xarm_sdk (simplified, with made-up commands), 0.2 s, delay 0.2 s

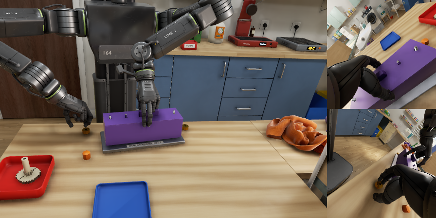R 380 -198 38, -1 0 -100, 1 100 0, 32, tips 12 17 104, 20 61 105, 6 61 105, -8 34 56, -18 33 50. L 466 3 89, 1 -1 -100, -100 3 -1, 71, tips 13 2 105, 20 -82 105, 6 -82 105, -9 -35 47, -18 -34 43. Base. Camera 1121 -181 481, -83 32 -47, 32 94 7
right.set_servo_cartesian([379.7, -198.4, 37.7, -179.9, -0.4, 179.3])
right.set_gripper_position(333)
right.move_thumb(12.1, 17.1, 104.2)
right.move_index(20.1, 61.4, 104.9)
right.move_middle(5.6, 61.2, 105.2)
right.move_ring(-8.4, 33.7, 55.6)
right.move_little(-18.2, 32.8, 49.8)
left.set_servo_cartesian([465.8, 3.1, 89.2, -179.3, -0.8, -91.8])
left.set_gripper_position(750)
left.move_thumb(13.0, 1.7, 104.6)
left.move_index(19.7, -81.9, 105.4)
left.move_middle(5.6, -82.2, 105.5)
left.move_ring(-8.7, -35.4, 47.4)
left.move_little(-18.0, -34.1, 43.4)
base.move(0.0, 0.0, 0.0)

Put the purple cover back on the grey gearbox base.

right.set_servo_cartesian([379.7, -198.4, 37.7, -180.0, -0.3, 179.3])
right.set_gripper_position(335)
right.move_thumb(12.2, 17.0, 104.2)
right.move_middle(5.5, 61.3, 105.2)
right.move_little(-18.3, 32.9, 49.3)
left.set_servo_cartesian([466.2, 3.0, 83.4, -179.2, -0.8, -91.8])
left.set_gripper_position(810)
left.move_thumb(12.8, 4.6, 104.4)
left.move_index(19.8, -84.4, 105.4)
left.move_middle(5.6, -85.6, 105.4)
left.move_ring(-8.7, -35.0, 47.3)
left.move_little(-17.6, -34.2, 43.4)
base.move(-0.1, 0.0, 0.0)
